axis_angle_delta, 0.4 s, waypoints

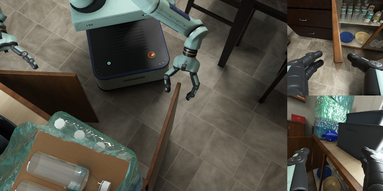R 460 -507 864, 98 19 -7, 20 -97 14, 152, tips 0 -92 177, 15 90 178, -15 90 178. L 618 163 684, 59 -35 -73, -51 -86 0, 74, tips 0 48 177, 15 -48 178, -15 -48 178. Camera 1152 -76 2012, -38 6 -92, 20 98 -2

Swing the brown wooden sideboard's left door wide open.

right index: 0.0 0.0 0.0; middle: 0.0 0.0 0.0
left position: 2.4 2.1 0.2; rotation: 0.72 -0.27 0.64 0.3; gripper: 6.5; thumb: 0.0 -0.6 0.0; index: 0.0 0.6 0.0; middle: 0.0 0.5 0.0
